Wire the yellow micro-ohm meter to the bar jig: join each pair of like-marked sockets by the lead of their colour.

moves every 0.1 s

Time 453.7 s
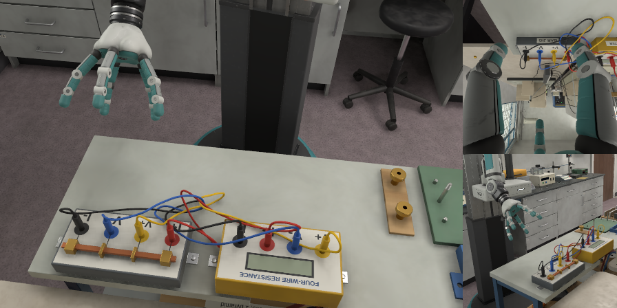C548 R451629393490565425552439440158t500410646i585472647m552573647r449569648l414472647e487496472

done
